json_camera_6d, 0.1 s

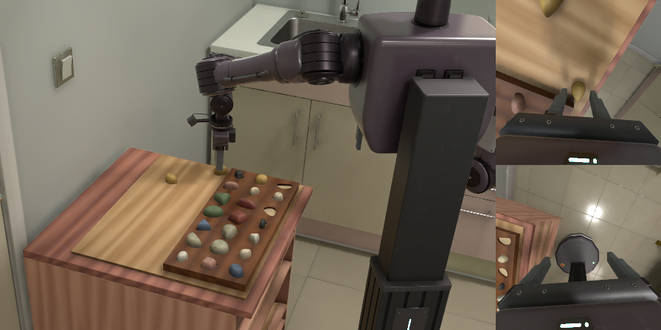R 378 -58 1975, -5 86 51, 99 -1 11, 110. L -87 -9 2108, -5 86 51, -4 -51 86, 43. Base. Camera 1915, 5 -86 -51
{"right": {"position": [0.378, -0.058, 1.975], "rotation": [-0.097, -0.508, 0.856, 0.994, -0.006, 0.110], "gripper": 0.110}, "left": {"position": [-0.087, -0.009, 2.108], "rotation": [-0.998, -0.025, -0.056, -0.035, -0.509, 0.860], "gripper": 0.043}, "base": [0.000, 0.000, 0.000]}

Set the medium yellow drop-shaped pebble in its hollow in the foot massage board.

{"right": {"position": [0.378, -0.058, 1.975], "rotation": [-0.097, -0.508, 0.856, 0.994, -0.005, 0.110], "gripper": 0.110}, "left": {"position": [-0.088, 0.002, 2.114], "rotation": [-0.998, -0.026, -0.058, -0.037, -0.511, 0.859], "gripper": 0.043}, "base": [0.000, 0.000, 0.000]}
